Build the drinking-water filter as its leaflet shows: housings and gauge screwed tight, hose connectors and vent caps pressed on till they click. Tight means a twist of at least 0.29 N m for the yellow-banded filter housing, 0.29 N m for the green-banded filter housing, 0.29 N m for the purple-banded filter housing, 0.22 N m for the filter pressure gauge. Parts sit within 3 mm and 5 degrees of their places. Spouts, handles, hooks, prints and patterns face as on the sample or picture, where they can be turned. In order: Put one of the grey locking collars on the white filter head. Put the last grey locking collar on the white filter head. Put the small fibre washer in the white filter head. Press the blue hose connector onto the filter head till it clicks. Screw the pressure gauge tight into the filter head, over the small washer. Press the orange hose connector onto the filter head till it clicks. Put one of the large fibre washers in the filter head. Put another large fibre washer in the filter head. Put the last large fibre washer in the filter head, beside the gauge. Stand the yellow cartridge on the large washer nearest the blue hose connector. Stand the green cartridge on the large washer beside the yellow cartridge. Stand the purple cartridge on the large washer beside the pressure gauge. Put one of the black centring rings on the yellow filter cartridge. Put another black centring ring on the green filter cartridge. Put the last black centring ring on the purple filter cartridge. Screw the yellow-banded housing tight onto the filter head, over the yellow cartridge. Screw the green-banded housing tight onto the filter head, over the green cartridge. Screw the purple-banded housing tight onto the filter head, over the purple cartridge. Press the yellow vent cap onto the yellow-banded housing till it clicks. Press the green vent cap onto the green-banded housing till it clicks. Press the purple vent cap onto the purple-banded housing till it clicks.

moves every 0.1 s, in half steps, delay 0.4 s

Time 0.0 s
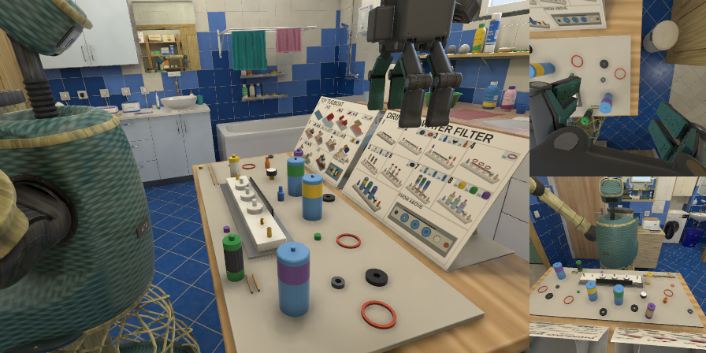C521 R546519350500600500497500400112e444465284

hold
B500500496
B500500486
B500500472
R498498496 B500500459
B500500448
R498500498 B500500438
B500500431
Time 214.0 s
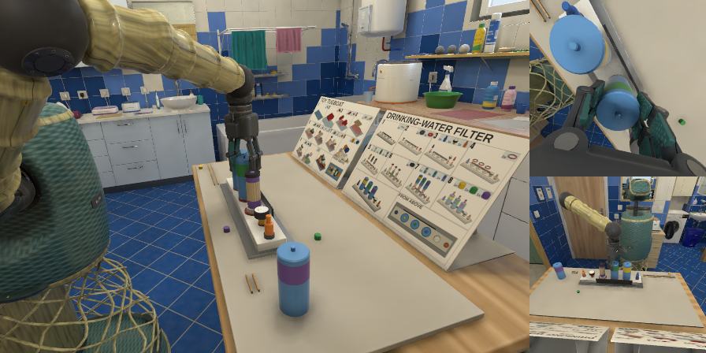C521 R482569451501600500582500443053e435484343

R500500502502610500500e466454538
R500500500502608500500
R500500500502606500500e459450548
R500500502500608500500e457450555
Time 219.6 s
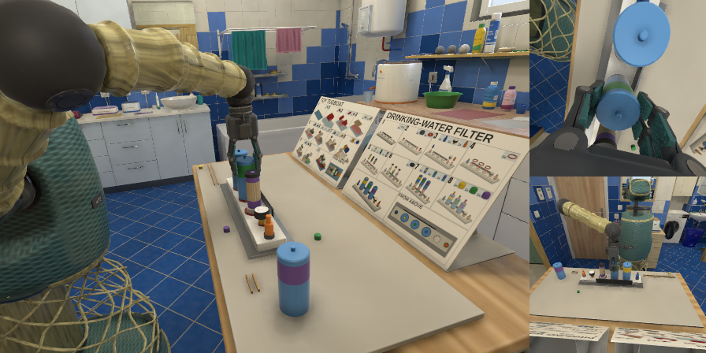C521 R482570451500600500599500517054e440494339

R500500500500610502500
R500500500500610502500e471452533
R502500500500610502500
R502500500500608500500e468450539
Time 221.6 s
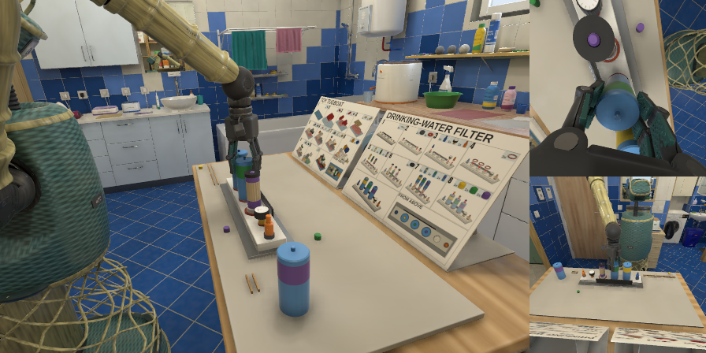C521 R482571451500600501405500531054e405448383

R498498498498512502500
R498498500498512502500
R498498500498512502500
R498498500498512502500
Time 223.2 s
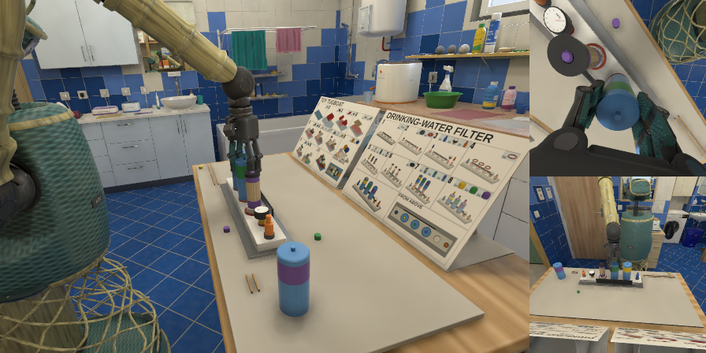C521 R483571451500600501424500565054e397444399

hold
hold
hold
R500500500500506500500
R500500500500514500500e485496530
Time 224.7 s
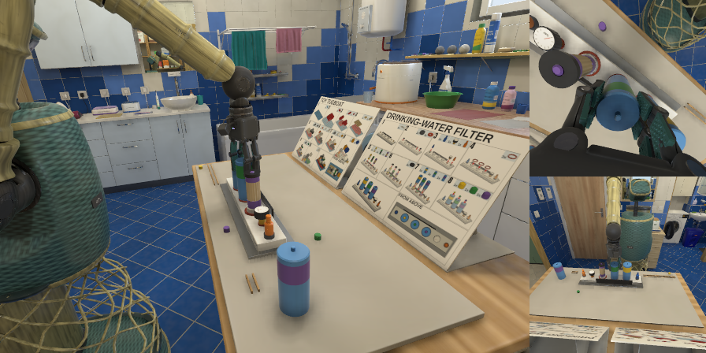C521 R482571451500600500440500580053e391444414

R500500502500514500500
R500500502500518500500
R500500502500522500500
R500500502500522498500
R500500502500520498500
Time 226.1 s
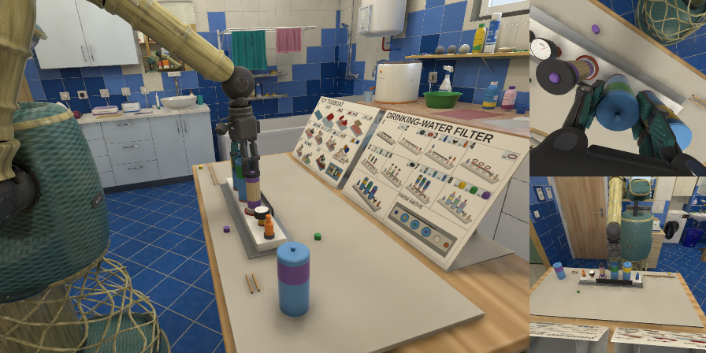C521 R482571451500600500450500587053e389444418

hold
R500488500500500500507
R500474500
R498454500
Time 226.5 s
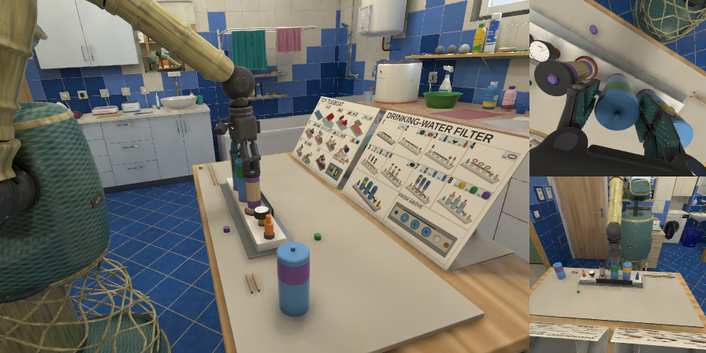C521 R482571451500600500453500588067e389444419

R498440498e474486482
R502444496500492500500
R505458487500480500500
R509478465500458500500
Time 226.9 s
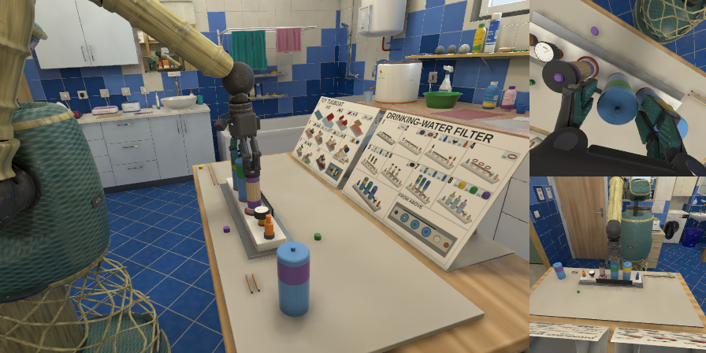C521 R483567451500600500454500589074e387443419

R516490442500436500500
R524498415500418500500e541504369
R528502397500406500500e547512345
R529506389500402500500e544524339
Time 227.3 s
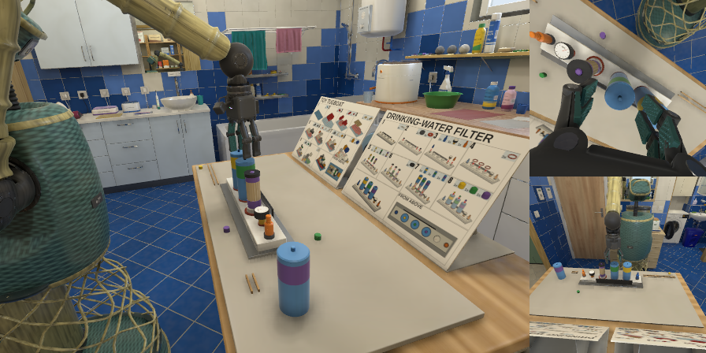C521 R483557449501600500444500583074e383441414

R529506387498402500500e538534341
R529506389498402500500e533544348
R531506386498400500500e527552353
R531506386500400500500e522560357
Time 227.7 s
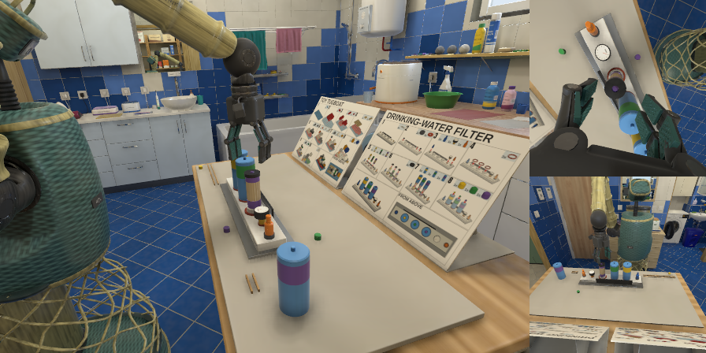C521 R488556430500600501406500533074e391441387

R531506386500400500500e517566364
R529508387498400498500e511570372
R529508389498400498500e508574383
R529506391498402500500e506576395
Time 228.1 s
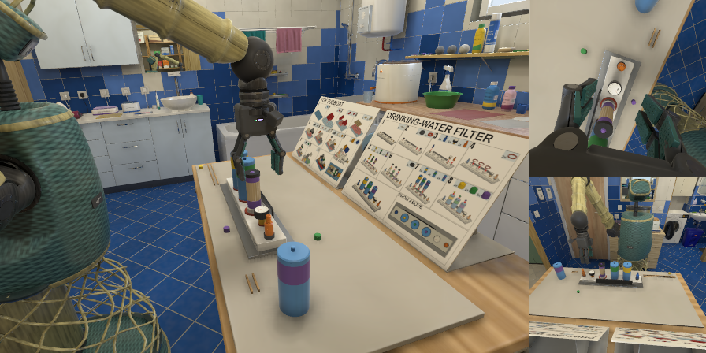C521 R495557405500600501408500460074e398450353

R529506393498404500500e503574407
R526508401498410498500e500568422
R523512411500416498500e499562434
R519516430498434500500e501550452
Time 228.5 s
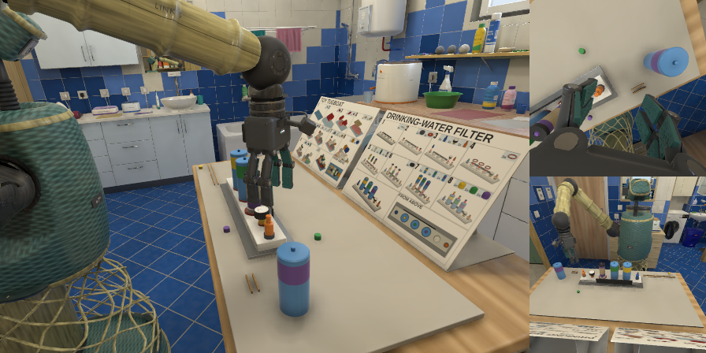C521 R502559381500600500460500409074e401466325

R515520446498454500500
R509520471498476500500
R503516490
R500508502500498498500
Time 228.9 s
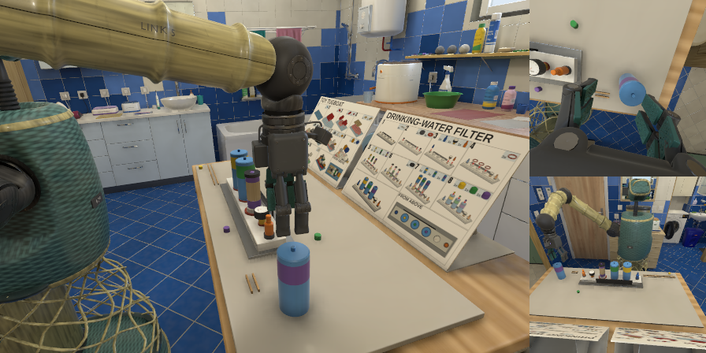C521 R508561360500600501523501403074e401481306

hold
hold
hold
R500500502
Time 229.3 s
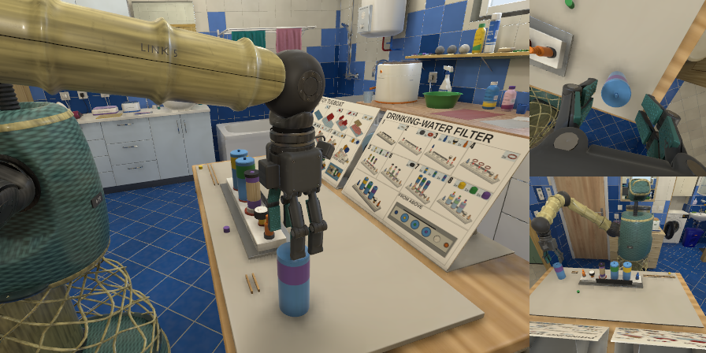C521 R509565354499600500538500408074e402487302

hold
R498506500
R498520502
R498538504
R498552504e514516497
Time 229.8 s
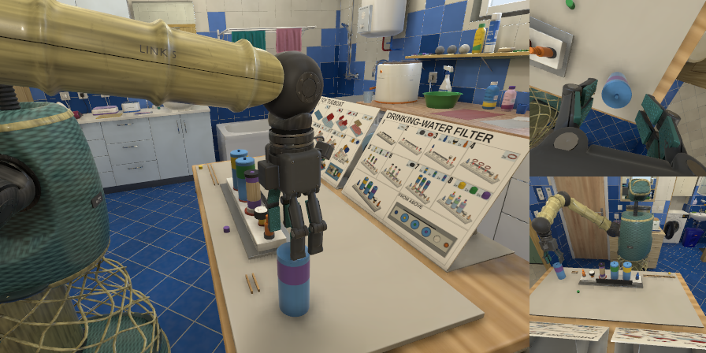C521 R509565354500600500538500408074e402487302

R500554502e514518495
R500540500e510514497
R498520500e506508499
R498506502e502504500
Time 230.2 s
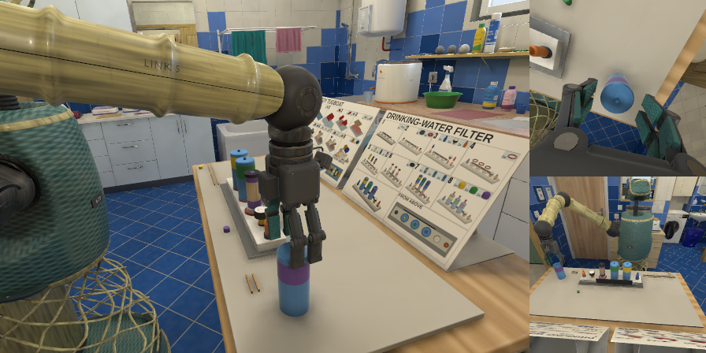C521 R509571354500600500538500408074e403488301

Re502500500
hold
hold
R498500500500500500472
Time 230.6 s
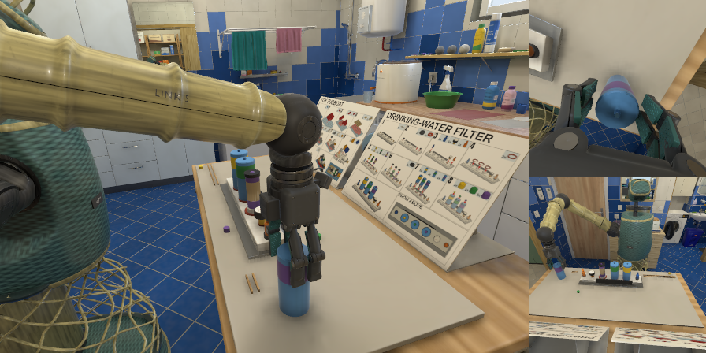C521 R509579354500600500538500408074e405491301

hold
hold
hold
hold
hold
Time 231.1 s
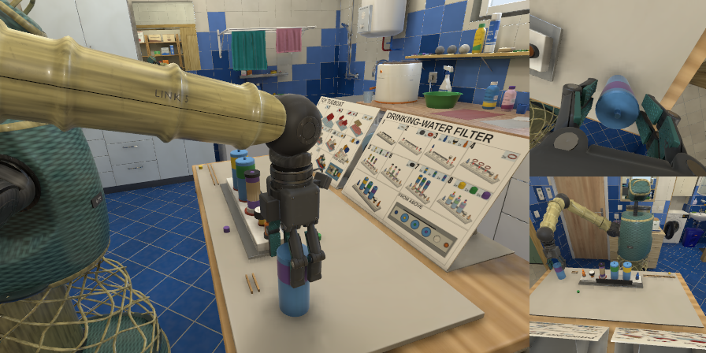C521 R509579354500600500538500408074e405491301

hold
hold
hold
hold
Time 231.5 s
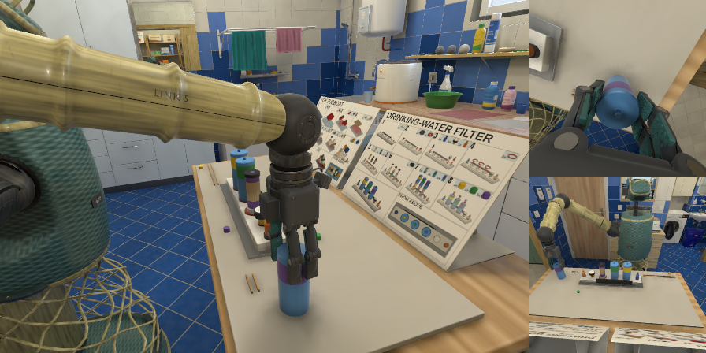C521 R509579354500600500538500408054e405491300

R500486502
R499472506498498500500
R492454521498488500500
R488440541500474500500e495486509
R481434568500450500500e499488510
R473438589500428500500e506486518
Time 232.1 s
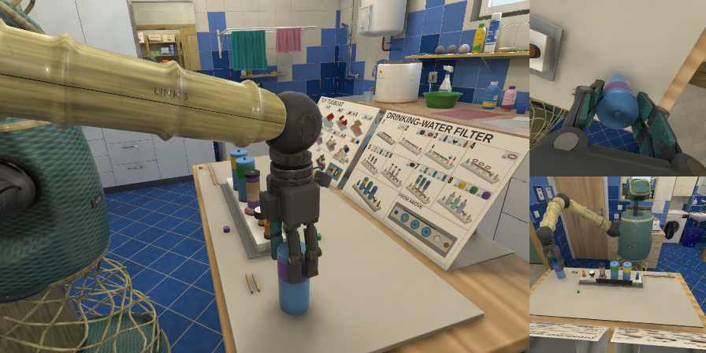C521 R509577354500600500538500408054e405491301

R468440602500416500500e512486521
R468440606500412500500e516488522
R467442608500408500500e521488528
R468444606500408500500e523488530
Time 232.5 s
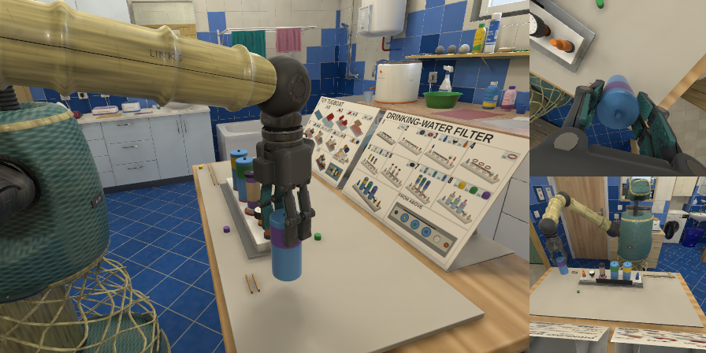C521 R506565365500600500563499422054e404487303

R469442608500408500500e527488533
R466442606500410502500e530488537
R466442606500410502500e530488541
R468446606502410500490e533490545
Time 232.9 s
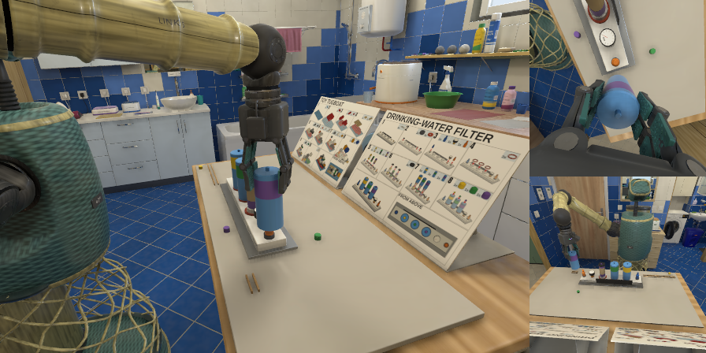C521 R499552388501600499598499478054e407484308

R470456603502410500500e535492545
R472468597500416500500e537496545
R478492579500436502500
R484510558502456502500
